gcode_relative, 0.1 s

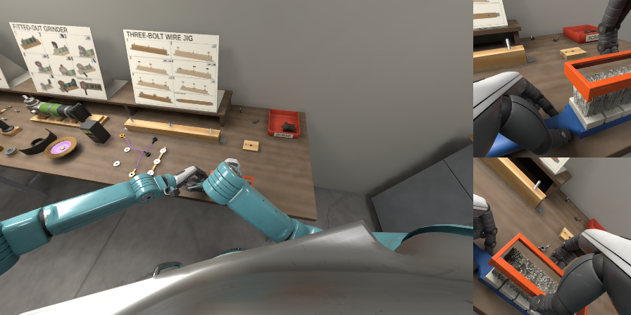R 365 -52 88, 0 1 -100, 91 -40 -1, 51, tips 16 15 124, 22 81 125, 5 82 125. L 408 39 13, -24 -57 -79, -92 40 -1, 11, tips 17 -27 124, 16 -63 125, 7 -45 62. Base. Head -13 54. Camera 113 -16 583, 57 -13 -81, -23 -97 0

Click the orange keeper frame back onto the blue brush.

T1 G91 G1 X0.9 Y-0.1 Z-5.1 A0.0 B0.0 C0.0 S36.6
T2 G91 G1 X0.0 Y0.0 Z0.0 A0.0 B0.0 C0.0 S0.0
